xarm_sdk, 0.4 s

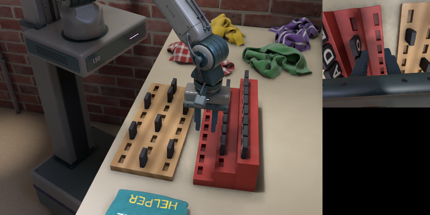R 641 -143 145, 1 0 -100, -92 -40 -1, 30. Base. Camera 1021 -840 821, -48 63 -61, 81 59 -3
arm.set_servo_cartesian([640.6, -142.8, 145.2, -179.7, -0.3, -66.5])
arm.set_gripper_position(232)
base.move(0.0, 0.0, 0.0)

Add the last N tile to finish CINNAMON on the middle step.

arm.set_servo_cartesian([564.8, -173.0, 109.1, -179.8, -0.3, -68.5])
base.move(-0.1, 0.0, 0.0)
